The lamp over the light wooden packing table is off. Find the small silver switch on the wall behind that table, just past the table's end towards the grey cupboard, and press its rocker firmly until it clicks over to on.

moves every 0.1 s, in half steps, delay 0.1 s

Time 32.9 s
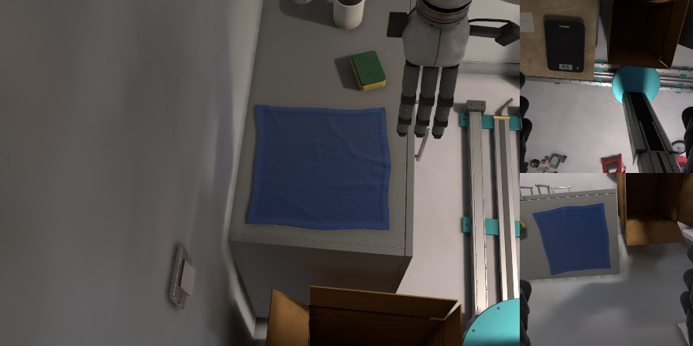C564 R540676374500600500490500401126t500425645i523574647m500574647r477574647e594634439 L537679254500600500510500599126t500576645i523426647m500426647r477426647e595626194

hold
Rt500507503i500496502m500496502r500496502
Rt500532510i500481507m500481507r500481507
Rt500566508i500458510m500458510r500458510
Rt500592493i500447507m500447507r500447507
Rt500591475i500451502m500451502r500451502
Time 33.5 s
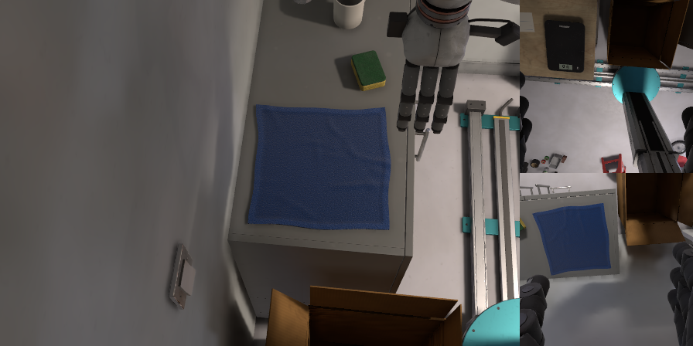C564 R540676374500600500490500401090t500449654i523557653m500557653r477557653e594634439 L537679254500600500510500599126t500576645i523426647m500426647r477426647e595626194

Ri500470499m500470499r500470499
Rt500530484i500493500m500493500r500493500
Rt500513492i500498499m500489498r500498499
Rt500507494i500495492m500476490r500495492
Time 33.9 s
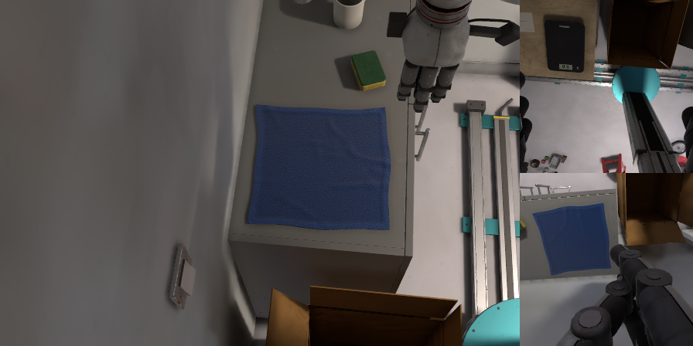C564 R540676374500600500490500401000t500519644i523513656m500529658r477513656e594634439 L537679254500600500510500599126t500576645i523426647m500426647r477426647e595626194

Rt500492500i500491474m500477472r500491474
Rt500485500i500498458m500482457r500498458
Rt500484500i500505464m500487460r500505464
Rt500479504i500509478m500485465r500509478
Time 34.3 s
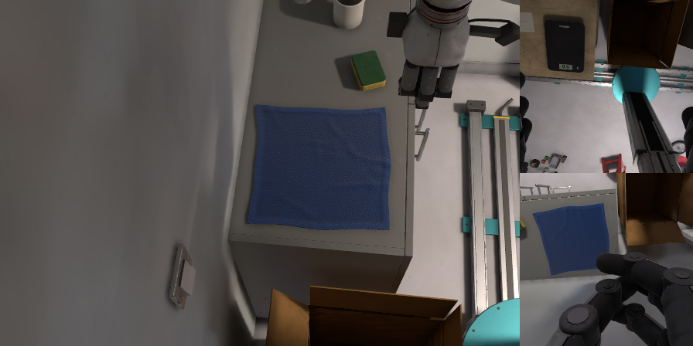C564 R540676374500600500490500401000t500517641i523501631m500528644r477501631e594634439 L537679254500600500510500599126t500576645i523426647m500426647r477426647e595626194

Rt500490500m500497484
Rt500495499i500504497m500500494r500504497
Rt500499499i500502498r500502498
R493504496501500504500
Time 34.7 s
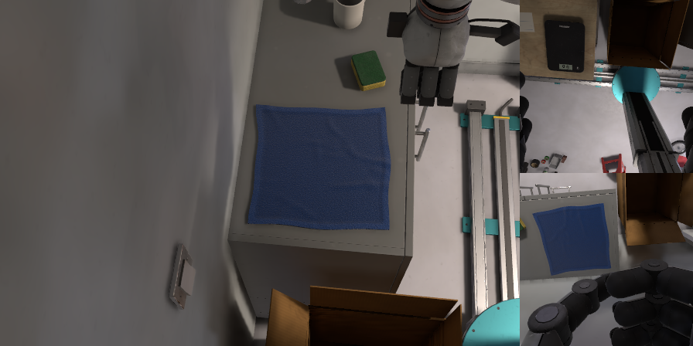C564 R540676374500600500490500401000t500500644i523510609m500513610r477510609e594634439 L537679254500600500510500599126t500576645i523426647m500426647r477426647e595626194

R485512489501498509500
R468526477501498517500m500499499
R451538463499498527500t500501500
R439546455501496536500t500501501
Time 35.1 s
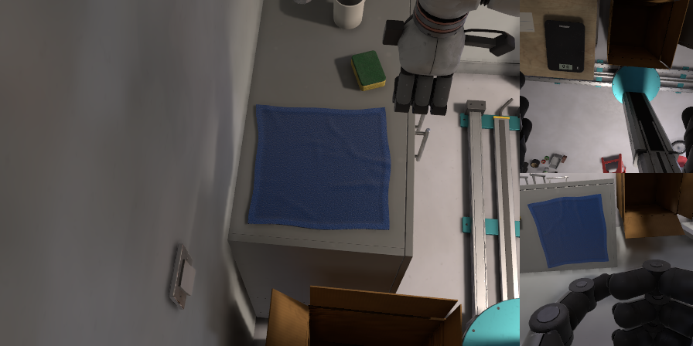C564 R537679371493600500490500400000t500499644i523511608m500512609r477511608e592635438 L537679254500600500510500599126t500576645i523426647m500426647r477426647e595626194

R434552451501496540500
R432552450499496540500m500499500e472516482
R432554450499494540500t500501500
R432554450501494540500
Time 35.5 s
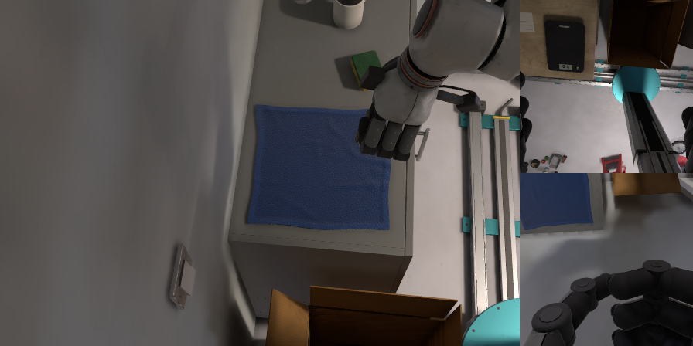C564 R522690361467594501493498400000t500499645i523511608m500512608r477511608e586638434 L537679253500600500510500599126t500576645i523426647m500426647r477426647e595626194

R432554452501496540500
R432554450499496542500
R432556450499494542500
R432556450501494542500
